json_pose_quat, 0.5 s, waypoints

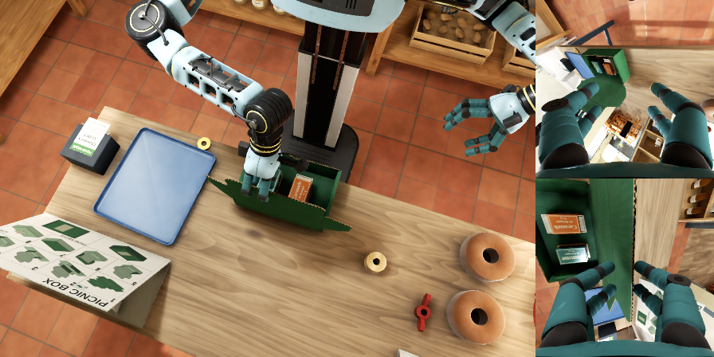R 522 -9 1159, 34 1 -94, 94 2 34, 24, tips 18 -20 131, 19 20 131, -19 20 131, -19 -20 131. L 247 377 1161, 35 -57 -74, 25 82 -51, 67, tips 19 42 131, 19 -42 131, -19 -42 131, -19 42 131. Base. Camera 762 126 1960, -31 -15 -94, -35 94 -3
{"right": {"position": [0.522, -0.009, 1.159], "rotation": [0.120, 0.690, 0.703, 0.125], "gripper": 0.024, "thumb": [0.018, -0.020, 0.131], "index": [0.019, 0.020, 0.131], "middle": [-0.019, 0.020, 0.131], "ring": [-0.019, -0.020, 0.131]}, "left": {"position": [0.247, 0.377, 1.161], "rotation": [0.211, 0.067, 0.931, -0.291], "gripper": 0.067, "thumb": [0.019, 0.042, 0.131], "index": [0.019, -0.042, 0.131], "middle": [-0.019, -0.042, 0.131], "ring": [-0.019, 0.042, 0.131]}, "base": [0.000, 0.000, 0.000]}

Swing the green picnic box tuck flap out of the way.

{"right": {"gripper": 0.009, "thumb": [0.018, -0.013, 0.131], "index": [0.019, 0.011, 0.131], "middle": [-0.019, 0.011, 0.131], "ring": [-0.019, -0.011, 0.131]}, "left": {"rotation": [0.212, 0.067, 0.930, -0.292], "gripper": 0.068, "middle": [-0.019, -0.043, 0.131], "ring": [-0.019, 0.041, 0.131]}}
